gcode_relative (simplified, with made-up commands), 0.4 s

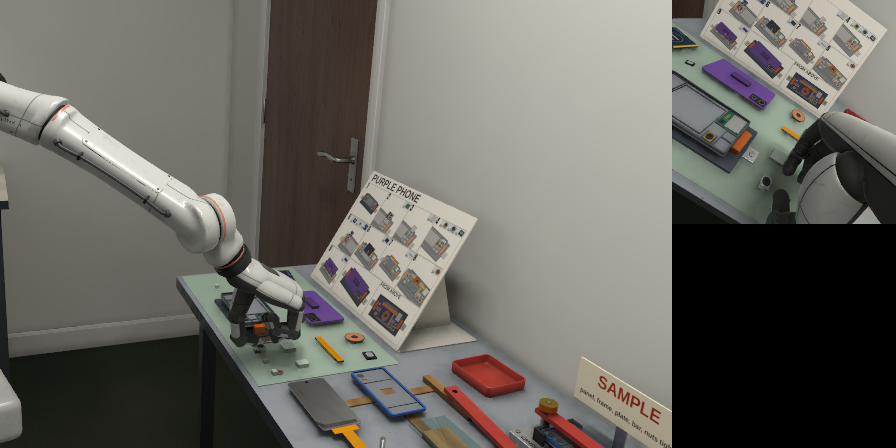R 564 -287 806, 1 7 -100, 98 -19 0, 10, tips 24 44 154, 25 89 156, 9 62 105, -14 57 93, -31 56 84. Base. Camera -102 -1286 1395, 61 75 -28, 79 -61 8

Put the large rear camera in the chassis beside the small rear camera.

G91 G1 X-0.2 Y-0.7 Z-0.8 A0.0 B0.0 C0.0 S10.4
